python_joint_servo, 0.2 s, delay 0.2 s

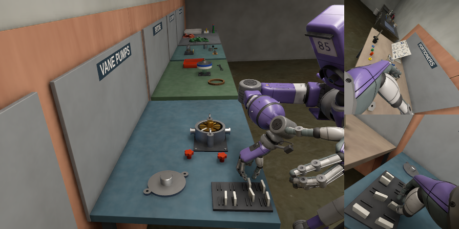R joints 123 12 -96 123 -125 97 -70, 415 66 68, -1 0 -100, 100 2 -1, 14, tips 15 32 125, 24 62 126, 7 62 126, -10 40 66. L joints 115 109 -38 140 -111 80 -26, 400 406 397, 95 -20 -22, -14 -95 29, 96, tips 15 12 123, 21 -106 124, 4 -106 125, -13 -107 122. Torso joints 370. Base. Camera 572 873 698, 13 -90 -42, -99 -12 -6
right.servo_j([2.151, 0.210, -1.674, 2.148, -2.187, 1.690, -1.228])
right.gripper.move(0.014)
right.move_thumb(0.015, 0.032, 0.125)
right.move_index(0.024, 0.062, 0.126)
right.move_middle(0.007, 0.062, 0.126)
right.move_ring(-0.010, 0.040, 0.066)
left.servo_j([1.999, 1.910, -0.658, 2.451, -1.942, 1.396, -0.457])
left.gripper.move(0.096)
left.move_thumb(0.015, 0.012, 0.123)
left.move_index(0.021, -0.106, 0.124)
left.move_middle(0.004, -0.106, 0.125)
left.move_ring(-0.013, -0.107, 0.122)
torso.move(0.370)
base.move(0.000, 0.000, 0.000)

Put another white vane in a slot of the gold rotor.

right.servo_j([2.120, 0.208, -1.714, 2.143, -2.236, 1.672, -1.214])
right.gripper.move(0.004)
right.move_thumb(0.015, 0.038, 0.125)
right.move_index(0.023, 0.055, 0.126)
right.move_middle(0.007, 0.056, 0.126)
